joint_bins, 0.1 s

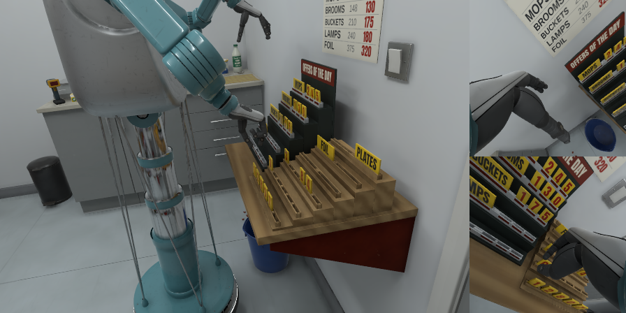R joints 41 43 -98 117 -7 -79 103, 334 -165 117, 8 0 -100, 99 -12 8, 5, tips 15 32 124, 16 62 125, 6 44 74. L joints 48 46 -38 129 43 -101 53, 432 220 398, 0 0 -100, -100 0 0, 96, tips 15 12 123, 21 -106 124, 4 -106 125. Torso joints 542. Base. Camera 164 -1015 479, 11 90 -42, 98 -16 -9

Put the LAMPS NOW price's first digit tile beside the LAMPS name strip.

124 130 125 120 120 136 134 15 128 128 128 128 128 128 128 128 128 128 128 128 128 128 128 128 255 128 128 128 128 128 128 128 128 128 128 128 128 128
